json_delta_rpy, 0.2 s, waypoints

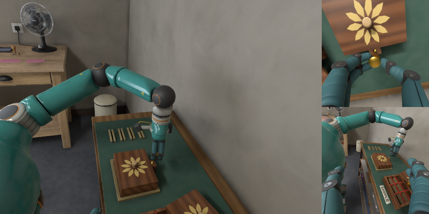R 243 -207 1122, 36 88 -29, 92 -28 28, 126, tips 0 -75 146, 12 74 147, -12 74 147. L 533 82 965, 0 1 -100, 28 96 1, 15, tips 0 17 145, 12 -16 146, -12 -14 146. Base. Camera 311 -433 1481, 34 80 -50, 94 -33 11

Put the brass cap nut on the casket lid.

{"left": {"position": {"x": -6.8, "y": 2.9, "z": -16.6}, "rotation": {"roll": -2.5, "pitch": 1.9, "yaw": 0.0}, "grip": 0.00, "thumb": {"thumb_x": 0.0, "thumb_y": -20.7, "thumb_z": -10.2}, "index": {"index_x": 0.0, "index_y": 16.5, "index_z": -6.5}, "middle": {"middle_x": 0.0, "middle_y": 15.8, "middle_z": -6.9}}, "base": {"forward": -0.4, "left": 0.1, "turn_left": 0.0}}
